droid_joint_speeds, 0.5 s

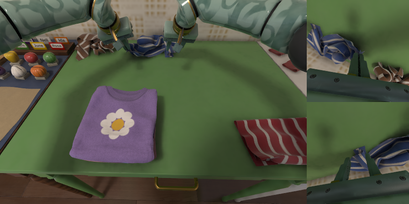R joints 119 10 -104 52 -112 70 -154, 791 -84 855, 50 9 -86, -3 100 9, 39. L joints 118 18 -101 59 -108 65 -149, 788 109 863, 50 -21 -84, -3 97 -26, 2. Torso joints 135. Base. Head 0 50. Camera 244 0 1159, 64 0 -77, 0 -100 0

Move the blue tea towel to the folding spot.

[-0.12, -0.27, -0.07, -0.45, -0.01, 0.02, -0.15, 0.68, 0.00, 0.00, 0.00, 0.00, 0.00, 0.00, 0.00, 1.00, 0.000, 0.000, 0.000, 0.000, 0.00, 0.00]
